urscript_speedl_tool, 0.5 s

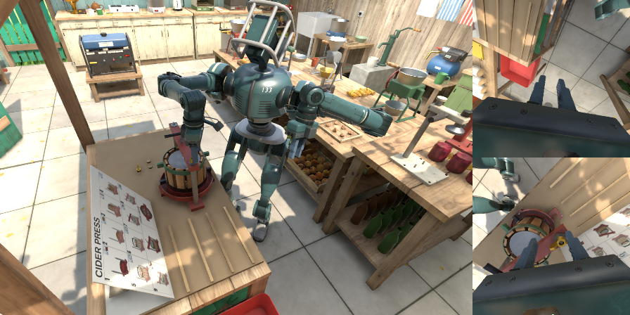R -118 557 687, 0 100 0, -1 0 -100, 55. L 231 529 668, -11 96 -24, 80 23 55, 24. Base. Camera 846, 3 64 77, 100 -5 0

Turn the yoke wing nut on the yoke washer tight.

speedl(in_tool([-0.068, -0.056, 0.001, -0.01, -0.01, -0.24]), a=5) # right
rq_move(126) # right
speedl(in_tool([0.000, 0.000, 0.000, 0.00, 0.00, 0.00]), a=5) # left
rq_move(200) # left
set_base([0.000, 0.000, 0.000])
